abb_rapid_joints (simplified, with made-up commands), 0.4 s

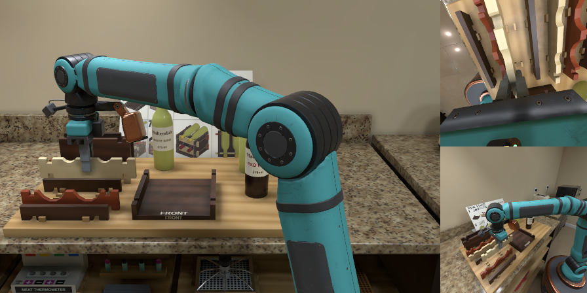R joints -41 10 82 0 87 142, 588 467 1016, 0 1 -100, 98 -19 0, 11. Camera -464 342 1450, 92 -17 -36, -19 -98 0
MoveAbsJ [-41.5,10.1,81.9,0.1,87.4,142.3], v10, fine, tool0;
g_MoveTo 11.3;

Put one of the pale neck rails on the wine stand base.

MoveAbsJ [-36.5,-2.1,94.0,0.1,87.7,137.3], v300, fine, tool0;
g_MoveTo 0.3;
